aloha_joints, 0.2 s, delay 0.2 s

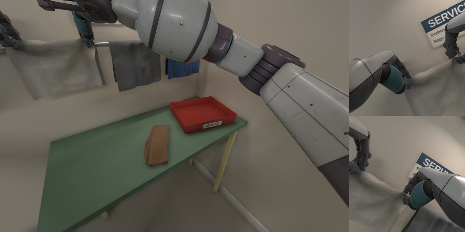R joints 134 25 -70 101 36 -67 63, 865 112 417, 60 24 -76, 73 23 65, 4, tips 22 47 152, 30 70 154, 6 73 154. L joints 141 62 -76 118 38 -76 73, 811 292 419, 66 4 -75, -73 -23 -65, 3, tips 22 -46 152, 30 -67 154, 6 -70 154. Torso joints 271. Base. Head -17 33. Camera 265 -26 440, 80 -25 -54, -29 -96 0
[2.457, 1.088, -1.324, 2.067, 0.668, -1.328, 1.272, 0.02, 0.022, -0.046, 0.152, 0.030, -0.067, 0.154, 0.006, -0.070, 0.154, 2.337, 0.439, -1.228, 1.762, 0.630, -1.172, 1.099, 0.03, 0.022, 0.047, 0.152, 0.030, 0.070, 0.154, 0.006, 0.073, 0.154, 0.271, 0.000, 0.000, 0.000, -0.297, 0.576]

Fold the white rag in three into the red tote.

[2.460, 1.089, -1.319, 2.072, 0.675, -1.336, 1.269, 0.00, 0.022, -0.048, 0.152, 0.030, -0.065, 0.153, 0.006, -0.070, 0.155, 2.341, 0.441, -1.224, 1.767, 0.638, -1.178, 1.096, 0.00, 0.022, 0.049, 0.151, 0.030, 0.068, 0.153, 0.006, 0.071, 0.154, 0.271, 0.000, 0.000, 0.000, -0.297, 0.575]
